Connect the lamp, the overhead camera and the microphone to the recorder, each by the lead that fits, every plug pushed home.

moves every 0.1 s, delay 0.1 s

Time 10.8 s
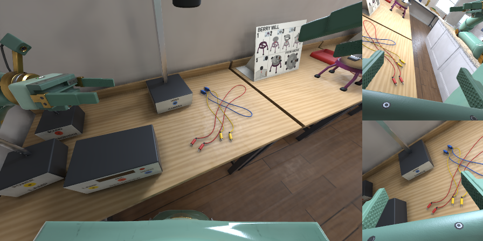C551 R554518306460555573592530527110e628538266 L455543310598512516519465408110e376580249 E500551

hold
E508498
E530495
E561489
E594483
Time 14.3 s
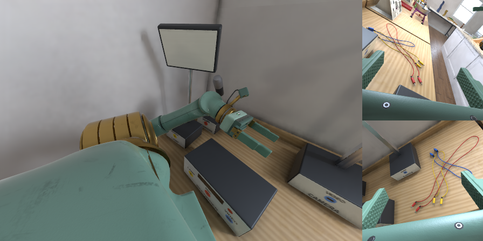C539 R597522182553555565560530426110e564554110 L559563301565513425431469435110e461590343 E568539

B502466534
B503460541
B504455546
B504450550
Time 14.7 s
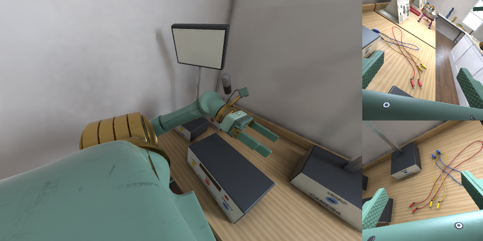C539 R597522182553555565560530426110e562554111 L559563301565513425431469435110e461590345 E568539

B505447554
B505445556
B505444557
B506444557
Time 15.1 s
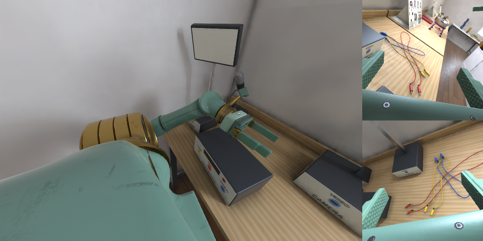C539 R597522182553555565560530426110e561554111 L559563301565513425431469435110e461590346 E568539

B505445555
B504448552
R499499501 B504452549
B504457544
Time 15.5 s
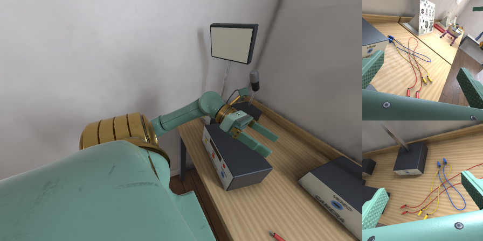C539 R597522182553555565560530426110e561554111 L559563302565513425431469435110e461590346 E568539

B503462539
B502468532
B502476524
B501484516
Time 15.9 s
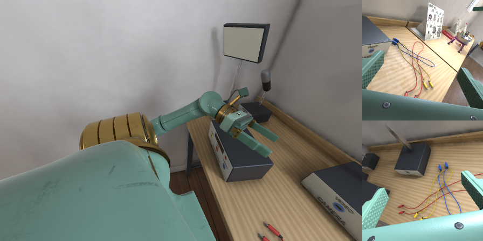C539 R597522182553555565560530426110e563554111 L559563302565513425431469435110e460590344 E568539

B500491509
hold
hold
hold
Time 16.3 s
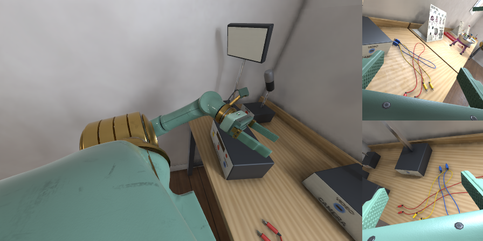C539 R597522182553555565560530426110e565554110 L559563301565513425431469435110e460590343 E568539

hold
hold
hold
L500500502
L505505510502497502500
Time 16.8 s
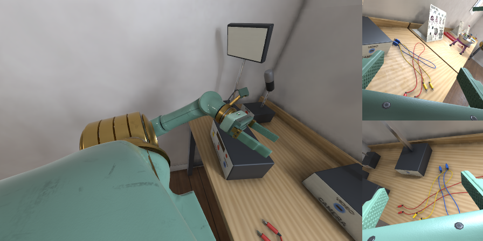C539 R597522182553555565560530426110e565554110 L559563302565513425431469435110e460590343 E568539

L511510520505494504460
L517514532508492506460
L521516542509490507460
L522516546510489507460
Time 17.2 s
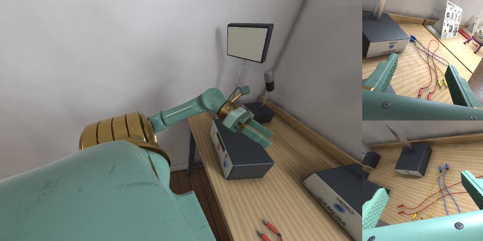C539 R597522182553555565560530426110e565554110 L565568312570524433439470426062e460586346 E568539

L522515546510489507460
L522514547510490508468
L522513548510490508500
L522512549511490508500
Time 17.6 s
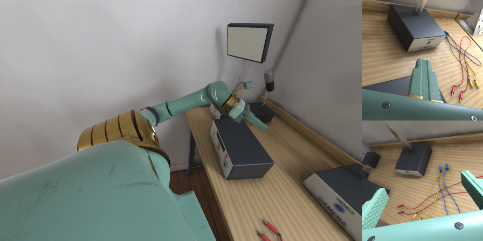C539 R597522182553555565560530426110e565554110 L574575333575541448454476414000e465577352 E568539

L521512548511490508500
L520511549511490507500
L520510549511490508500
L520510549512489508500
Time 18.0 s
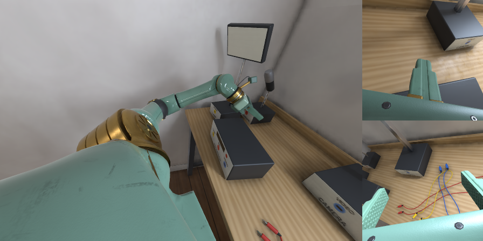C539 R597522182553555565560530426110e565554110 L584580354575556466469485406000e473571356 E568539

L520510548512489508500
L518510545512489508500
L516509542513489508500
L514509538513489508500
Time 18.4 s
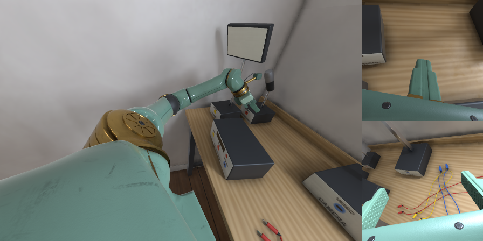C539 R597522182553555565560530426110e565554110 L592585374571570488484499401000e485566357 E568539

L512509533513489508500
L509510528513489507500
L507510523512489507500
L505509517511489506500
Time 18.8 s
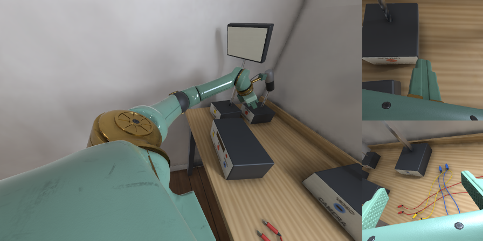C539 R597522182553555565560530426110e565554110 L596590388562577512499517401000e495562356 E568539

L503508512510491505500
L501507506508493504500
L500505503506495503500
L500502501503497502500
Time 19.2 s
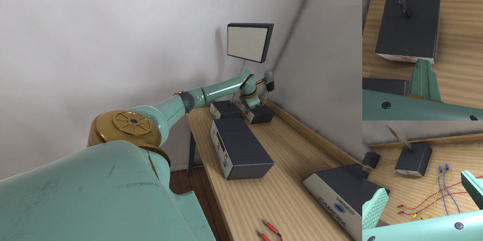C539 R597522182553555565560530426110e565554110 L598593392554579530509530405000e499561355 E568539

hold
hold
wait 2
L499512501
L499524501
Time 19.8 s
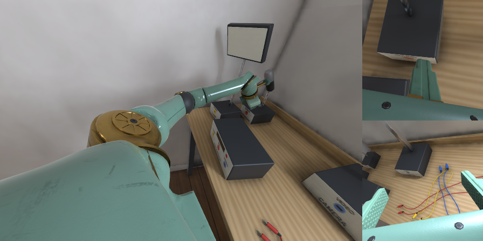C539 R597522182553555565560530426110e565554110 L598594393552579532510532406000e500561355 E568539

L500529502
L500526501
L503516500
L507504498
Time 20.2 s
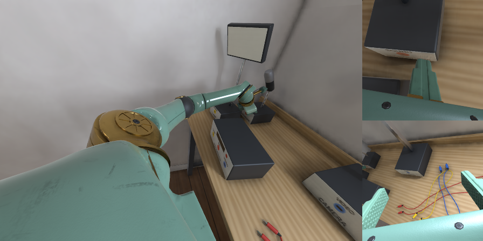C539 R597522182553555565560530426110e565554110 L597605393552579532510532406000e500566353 E568539

L509500497
L510499497
L512499497e512494497
L516499496e514493496
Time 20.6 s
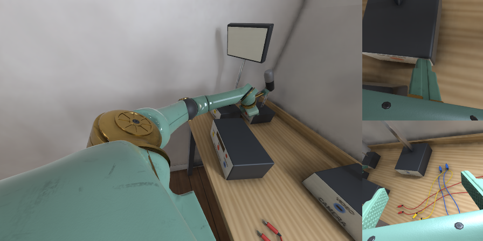C539 R597522182553555565560530426110e565554110 L601607393552579532510532406000e504566352 E568539

L520499496
L522500495
L522499496e518492492
L521499497
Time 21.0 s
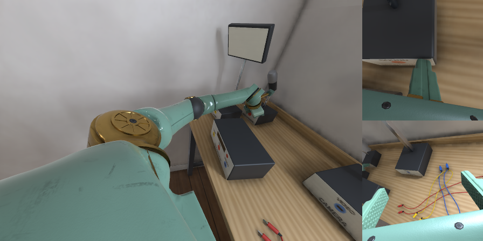C539 R597522182553555565560530426110e565554110 L607606391552579532510531406000e511564350 E568539

L521499498
L500503501500500501510
L500503501500500500505
hold
